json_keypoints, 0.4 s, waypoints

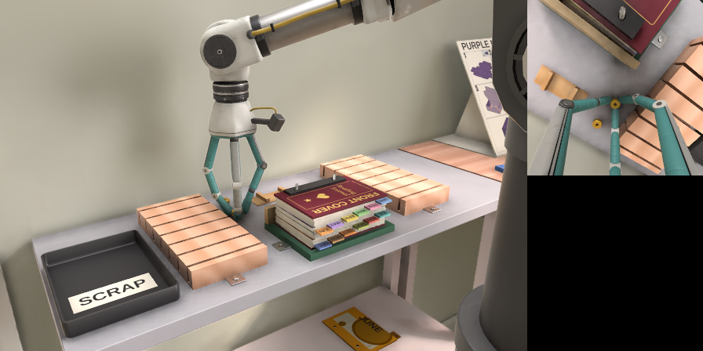R 591 -85 792, 0 0 -100, -10 99 0, 17, tips 0 -15 200, 13 7 200, -12 7 200. Base. Camera -93 255 1144, 81 -47 -35, -51 -86 -2
{"arm": {"points": [590.7, -84.5, 912.2, 592.5, -102.9, 792.2, 588.7, -66.5, 792.2], "thumb": [0.0, -14.8, 199.5], "index": [13.0, 7.3, 199.9], "middle": [-12.4, 7.3, 199.9]}, "base": [0.0, 0.0, 0.000]}

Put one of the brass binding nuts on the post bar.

{"arm": {"points": [589.7, -86.0, 922.9, 590.5, -96.4, 802.9, 588.2, -76.0, 802.8], "thumb": [0.0, -5.3, 196.1], "index": [2.1, 1.2, 195.1], "middle": [-1.9, 0.2, 195.4]}, "base": [-0.1, 0.0, 0.000]}
